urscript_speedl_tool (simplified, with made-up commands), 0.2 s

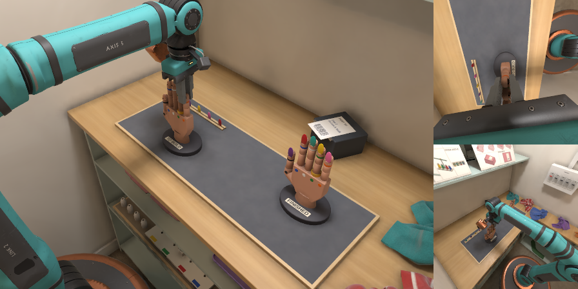R -86 558 835, 0 100 0, -59 0 -81, 17. Camera 1604, 0 66 75, 100 0 0

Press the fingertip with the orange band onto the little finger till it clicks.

speedl(in_tool([-0.001, 0.000, 0.002, 0.00, 0.00, 0.00]), a=5)
rq_move(181)
